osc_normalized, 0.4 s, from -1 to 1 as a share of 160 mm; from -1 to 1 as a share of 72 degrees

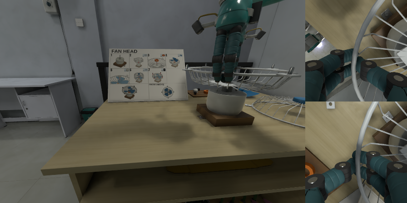R 629 -401 166, -4 -5 -100, -75 66 0, 0, tips 0 -3 144, 12 3 146, -12 3 146. L 435 -216 165, -5 -3 -100, 68 -73 -1, 0, tips 0 2 144, 12 -5 146, -12 -5 146. Base. Camera 189 -11 197, 93 -11 -34, -12 -99 0

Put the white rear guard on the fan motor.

[-0.002, 0.001, -0.134, 0.000, 0.000, 0.000, 1.00, 0.000, 0.000, 0.000, 0.000, 0.000, 0.000, 0.000, 0.000, 0.000, -0.004, -0.004, -0.131, 0.000, 0.000, 0.000, 1.00, 0.000, 0.000, 0.000, 0.000, 0.000, 0.000, 0.000, 0.000, 0.000, 0.000, 0.000, 0.000]
